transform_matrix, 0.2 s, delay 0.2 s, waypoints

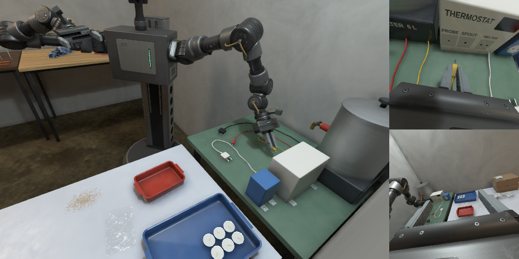R 440 -43 429, 52 85 -7, 84 -53 -10, 110. L 390 756 59, 59 45 -67, 61 -80 1, 12. Base. Camera 1118 541 604, -80 -16 -58, -23 97 5
right matrix: 0.121 0.844 0.523 0.440 0.007 -0.527 0.850 -0.043 0.993 -0.100 -0.070 0.429; gripper: 0.110
left matrix: 0.530 0.606 0.594 0.390 0.409 -0.796 0.447 0.756 0.743 0.006 -0.669 0.059; gripper: 0.012
base: 0.000 0.000 0.000

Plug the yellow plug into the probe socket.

right matrix: 0.121 0.844 0.522 0.440 0.006 -0.527 0.850 -0.044 0.993 -0.100 -0.069 0.429
left matrix: 0.463 0.719 0.519 0.405 0.480 -0.695 0.535 0.789 0.745 0.001 -0.667 0.061; gripper: 0.000
base: 0.000 0.000 -0.001
